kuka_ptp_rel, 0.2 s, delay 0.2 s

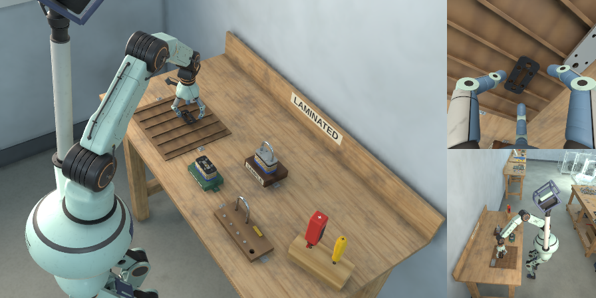R joints -45 40 86 -8 48 37, 385 406 41, 0 0 -100, 97 24 0, 84, tips 0 -37 146, 49 28 147, -49 28 147. Torso joints 268. Base. Camera -16 -995 1317, 26 65 -71, 94 -33 5

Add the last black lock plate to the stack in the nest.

PTP_REL {A1 0.10, A2 0.92, A3 0.13, A4 -0.13, A5 -1.07, A6 0.10}
GRIP(83.9)
